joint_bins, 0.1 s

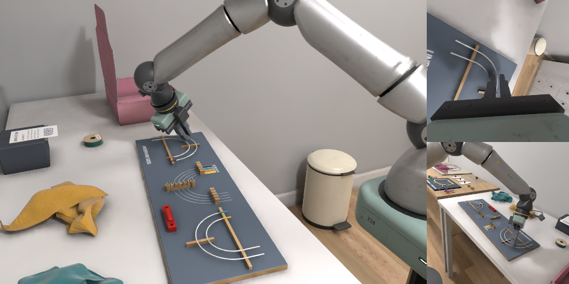R joints 59 52 22 77 -48 73 42, 378 -500 876, -45 -23 -86, -77 -40 51, 8. Torso joints 490. Camera 685 434 1329, -35 -83 -44, -92 39 -1

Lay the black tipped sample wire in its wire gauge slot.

128 128 128 129 128 127 128 21 128
